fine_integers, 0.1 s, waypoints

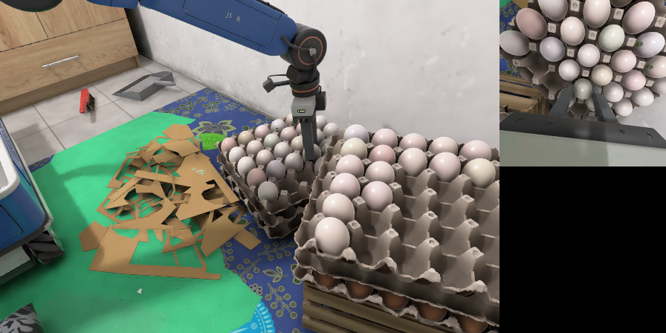R 696 878 164, 10 6 -99, -53 85 0, 47. Camera 1129 343 678, -62 46 -64, 65 75 -9
69584,87837,16387,-8356,29113,515,4662

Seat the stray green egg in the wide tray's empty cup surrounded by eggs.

69550,87873,15859,-8353,29103,530,4398
